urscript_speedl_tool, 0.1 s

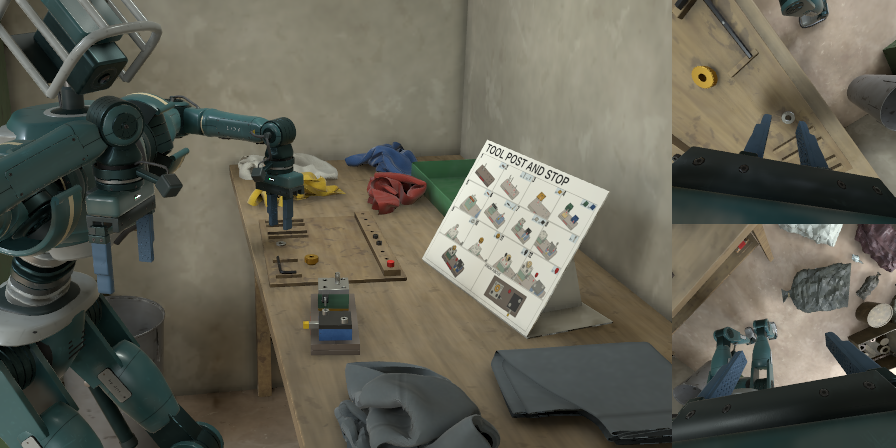R -290 460 1147, 0 100 0, -25 0 -97, 110. L -124 650 1906, 0 100 0, -74 1 67, 35. Base. Camera 1519, 0 32 95, 100 0 0

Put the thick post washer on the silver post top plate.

speedl(in_tool([0.000, 0.000, 0.000, 0.00, 0.00, 0.00]), a=5) # right
rq_move(0) # right
speedl(in_tool([-0.014, 0.020, 0.093, 0.00, 0.00, 0.00]), a=5) # left
rq_move(173) # left
set_base([0.000, 0.000, 0.00])
